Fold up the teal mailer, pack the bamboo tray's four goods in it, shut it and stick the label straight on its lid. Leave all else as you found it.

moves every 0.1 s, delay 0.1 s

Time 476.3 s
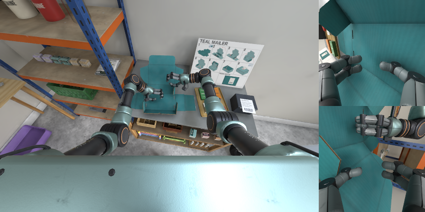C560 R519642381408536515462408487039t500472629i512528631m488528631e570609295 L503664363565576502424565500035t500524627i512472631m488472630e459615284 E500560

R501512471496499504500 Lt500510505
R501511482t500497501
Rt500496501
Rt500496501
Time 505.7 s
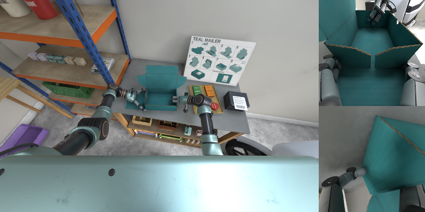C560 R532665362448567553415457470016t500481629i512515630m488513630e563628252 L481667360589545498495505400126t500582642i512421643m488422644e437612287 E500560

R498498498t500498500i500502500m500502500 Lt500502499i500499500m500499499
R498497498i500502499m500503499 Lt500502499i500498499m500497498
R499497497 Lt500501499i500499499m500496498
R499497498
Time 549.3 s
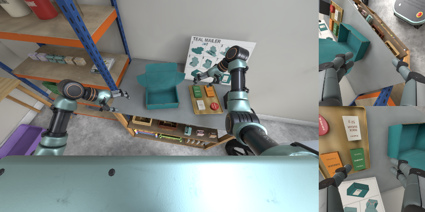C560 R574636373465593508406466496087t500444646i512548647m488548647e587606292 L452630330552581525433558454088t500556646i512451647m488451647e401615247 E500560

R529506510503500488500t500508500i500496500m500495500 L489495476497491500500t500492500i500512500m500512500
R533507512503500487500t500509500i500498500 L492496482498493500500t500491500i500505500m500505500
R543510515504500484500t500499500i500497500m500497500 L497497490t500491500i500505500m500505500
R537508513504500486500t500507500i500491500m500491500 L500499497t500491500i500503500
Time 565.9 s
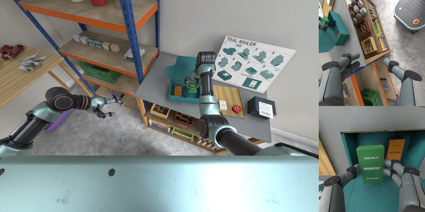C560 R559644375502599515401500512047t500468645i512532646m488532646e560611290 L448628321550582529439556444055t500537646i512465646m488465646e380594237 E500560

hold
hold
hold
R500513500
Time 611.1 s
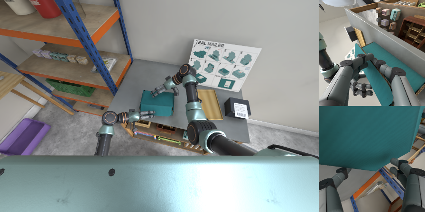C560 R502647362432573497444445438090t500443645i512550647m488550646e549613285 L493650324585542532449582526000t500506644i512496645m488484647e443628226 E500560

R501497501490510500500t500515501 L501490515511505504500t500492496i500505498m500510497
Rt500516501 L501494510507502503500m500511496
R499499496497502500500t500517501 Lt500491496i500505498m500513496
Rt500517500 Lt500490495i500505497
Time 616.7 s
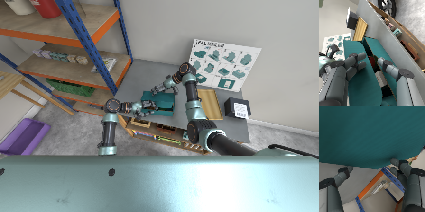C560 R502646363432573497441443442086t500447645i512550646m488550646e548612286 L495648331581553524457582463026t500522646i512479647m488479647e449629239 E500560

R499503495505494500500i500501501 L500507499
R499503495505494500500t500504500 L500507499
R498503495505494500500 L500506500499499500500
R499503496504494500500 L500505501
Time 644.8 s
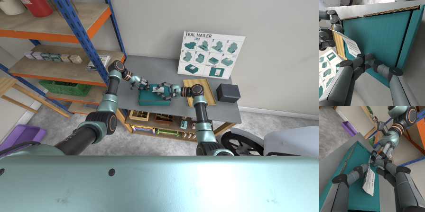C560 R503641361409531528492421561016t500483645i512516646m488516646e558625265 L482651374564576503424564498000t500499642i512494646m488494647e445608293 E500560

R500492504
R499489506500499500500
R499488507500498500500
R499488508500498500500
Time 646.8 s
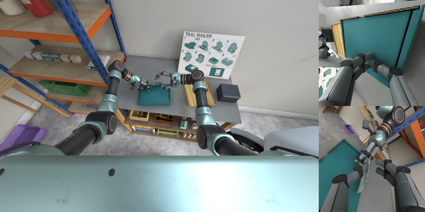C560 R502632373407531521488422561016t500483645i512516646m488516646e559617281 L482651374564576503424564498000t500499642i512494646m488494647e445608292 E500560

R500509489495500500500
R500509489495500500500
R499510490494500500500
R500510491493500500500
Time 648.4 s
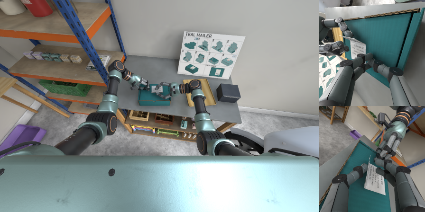C560 R502646364407535515488435575016t500483645i512516646m488516646e559620276 L483650373564577503423564497000t500500643i512495646m488495647e446609292 E500560

L519495493t500500501m500505498
L519500494t500499500i500504498
L515503495
L507507497
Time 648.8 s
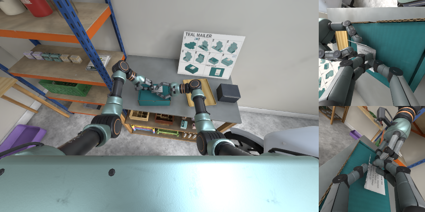C560 R502646364407535515488435575016t500483645i512516646m488516646e559620276 L490649371564577503423564497000t500500643i512495646m488495647e450611290 E500560

L501508499i500505498m500506497
Rt500499500 L497508499t500503501i500502499m500503498
L497510499t500500501i500504498m500507497
L497510499
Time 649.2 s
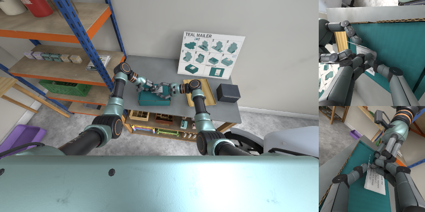C560 R502646364407535515488435575017t500482646i512516646m488516646e559620276 L491651371565576503424565497000t500499642i512493647m488494647e451611290 E500560

hold
Rt500502499 Lt500502501
Lm500509497
R500499498t500503499
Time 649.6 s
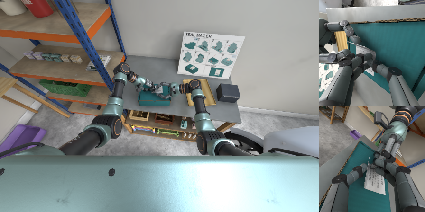C560 R502646364407535515488435575018t500481646i512516646m488516646e559620277 L491652372565576504424565497000t500498642i512492647m488493648e451611290 E500560

R500499495
R500499494
R500498494
R500497495t500503499
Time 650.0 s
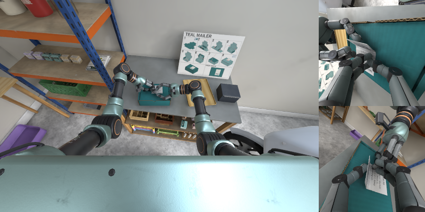C560 R502646363407535515488435575017t500482646i512516646m488516646e559621275 L491652371565576504424565498000t500498642i512492647m488493648e451611290 E500560

hold
L499509498
hold
Rt500501500
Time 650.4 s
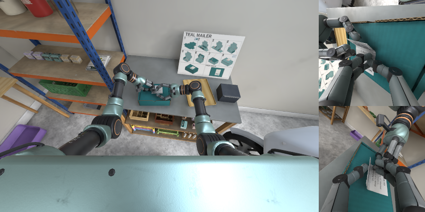C560 R502645362407534515488435575015t500484645i512516646m488516646e559621274 L491652372565576504424565498000t500498642i512493647m488492648e450611290 E500560

R500501497t500499500
R500500494
R501498490
R502496487t500499500
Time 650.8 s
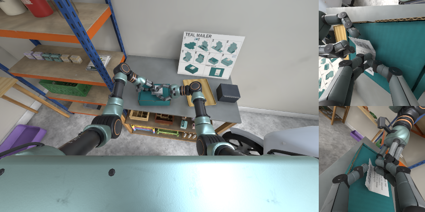C560 R502645360407535515488435575015t500484645i512516646m488516646e559622273 L491652372565576504424565498000t500498642i512493647m488492648e450611290 E500560

R502496485
R502496486
R502497492
hold
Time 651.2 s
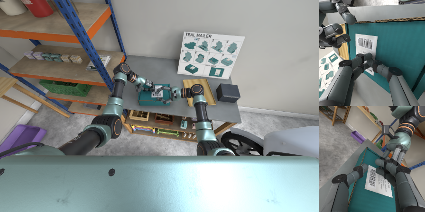C560 R503644354407535515488435575016t500483645i512516646m488516646e559624267 L491652372565576504424565498000t500498642i512493647m488492648e450611290 E500560

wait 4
R500500501
hold
hold
hold
R502493502504496496500t500504500i500495500m500496500
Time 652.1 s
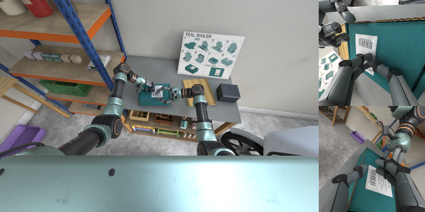C560 R503644354407535515488435575016t500483645i512516646m488516646e559625266 L491652372565576504424565498000t500498642i512493647m488492648e450611290 E500560

R503487504509491492500
R503491507514487487500t500504500
R502500508517484484500t500504500i500495500m500496500
R501505508519482482500t500504500i500495500m500496500
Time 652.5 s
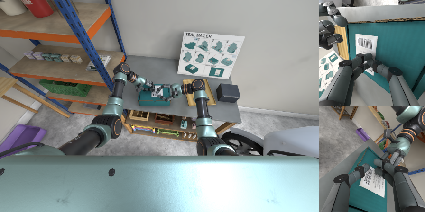C560 R504641356410543509472429564009t500487645i512512646m488513646e558623272 L491652372565576504424565498000t500498642i512493647m488492648e450611290 E500560

R500506508520481481500t500504500i500495500m500496500
R500505508520481482500t500504500i500495500m500496500
R500506508519482482500t500504500i500496500m500496500
R500509507517484484500t500504500m500496500
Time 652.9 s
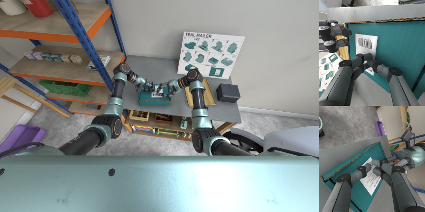C560 R505643359423564502440426530000t500491645i512507647m488509646e553618280 L491652372565576504424565498000t500498642i512493647m488492648e451611290 E500560

R499511506514487487500t500501499i500498499m500499499
R500514504508492492500t500508496i500493497m500494497
R500514503t500515492i500487494m500488495 L499508498
R503513502t500520489i500483492m500485493 L501506498
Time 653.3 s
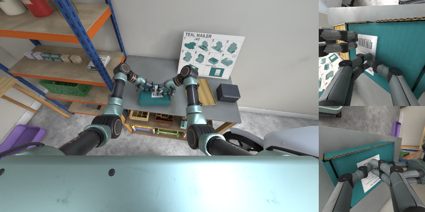C560 R505648361436577502423436503000t500494644i512504646m488505645e548616282 L491652372565576504424565498000t500498642i512493647m488492648e451611290 E500560

R503511500t500513493i500489494m500491496 L503503499498501502500
R502507499t500505498i500494497m500496498 L506502502
Rt500499501i500497499m500499500 L508500505
Ri500497499m500499500 L508501508
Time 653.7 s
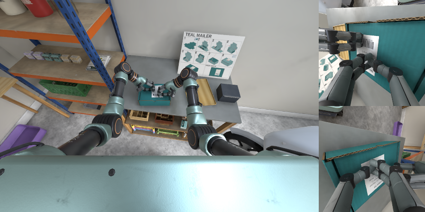C560 R506652362436577503423436502000t500500642i512503646m488504645e549616282 L492651372564576503424564497000t500499643i512494646m488495647e452610291 E500560

L508501510
Rt500500501i500494498m500496499 L506502510
Rt500501500m500495498 L505503509500500500500
Ri500493497m500494498 L501506505
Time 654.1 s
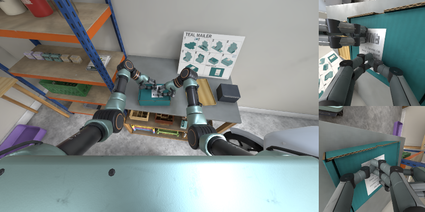C560 R506652362436577503423436502000t500500642i512504647m488506646e549616282 L495651376564577502423564497000t500499643i512494646m488495647e453606295 E500560

Rt500503498i500492496m500493497 L498508502
L497508501
Rt500504498i500491496m500492497 L498508500
Rt500502499i500492497m500494498
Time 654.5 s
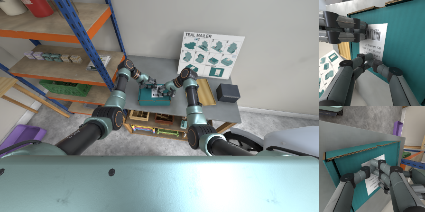C560 R506652362436577503423436502000t500500642i512504646m488505646e549616282 L495652378565576503424565498000t500498642i512494646m488493648e453604297 E500560

Rt500499501i500495498m500497499
hold
Ri500496498
R501503499 L499506500
R501494499t500494501i500501499m500501499 L499497499t500508502i500499499m500503498
R501484499t500484503i500511500m500510500 L499486499t500516503i500490500m500492499
R499476499t500480502i500512500m500517501 L500476499t500524503i500484500m500489499
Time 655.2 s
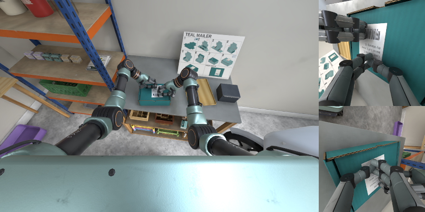C560 R506651362436577502423436503000t500498643i512504646m488505646e549616282 L494651378565576503424565498000t500499642i512494646m488494647e453605297 E500560

R502472497t500481502i500517501m500516501 L498471497i500484501m500488500
R515471495500503501500 L484473489500498499500t500513501m500488500
R530472495501506503500 L468476483500496498500i500495500
R539474494501507504500 L459480479500495497500
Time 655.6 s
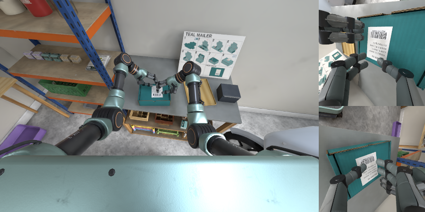C560 R508640361436577504423436504025t500478646i512519647m488521646e549616281 L492641376565576503424565496024t500522645i512479647m488483647e452606294 E500560

R543474494500507504500 L456481478501494497500
R544476494500508504500 L456482477500494497500
R543476494501508504500 L454481476500494497500
R525485495500504503500 L456482477500495496500
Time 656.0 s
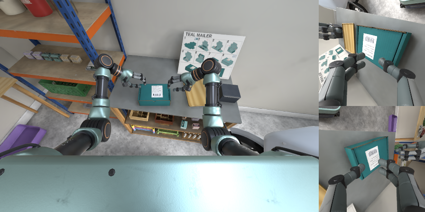C560 R526629359433573512428432512030t500476646i512523647m488523646e566619279 L473632366567574510427568490030t500524646i512477647m488477646e437614285 E500560

L458484479500495497500
R500500500 L472490487500497498500
L490496495
hold
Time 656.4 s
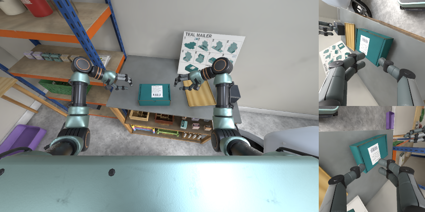C560 R533625358431571515430430515030t500476646i512523647m488523646e575619278 L457626359569571515430570486030t500524646i512477646m488477646e419614276 E500560

hold
hold
hold
R499499498
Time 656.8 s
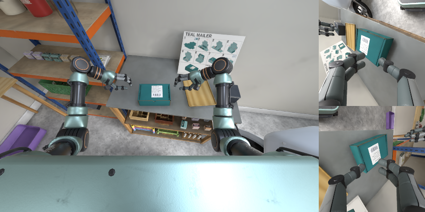C560 R533626358431571514430430515030t500476646i512523647m488523646e574619278 L457626359569571514431571485030t500524646i512477646m488477646e418614276 E500560

R500499497
hold
hold
hold
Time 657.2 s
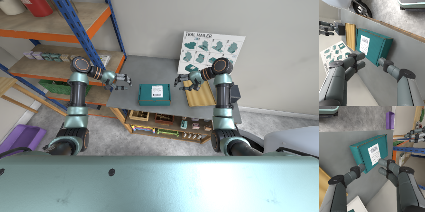C560 R533626358431571514430430515030t500476646i512523647m488523646e574619278 L457626359569571514431571486030t500524646i512477646m488477646e418614276 E500560

hold
hold
hold
hold
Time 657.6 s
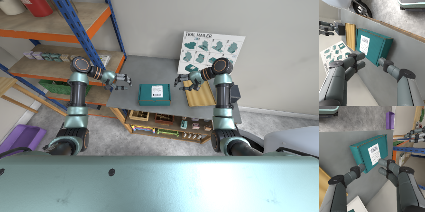C560 R533626358431571514430430515030t500476646i512523647m488523646e574619278 L457626359569571514431571486030t500524646i512477646m488477646e418614276 E500560

hold
hold
hold
hold
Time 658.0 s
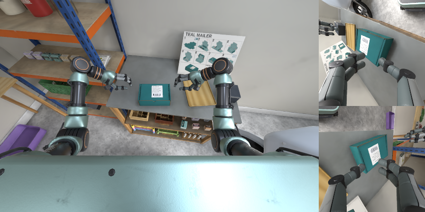C560 R533626358431571514430430515030t500476646i512523647m488523646e574619278 L457626359569571514431571486030t500524646i512477646m488477646e418614276 E500560

done
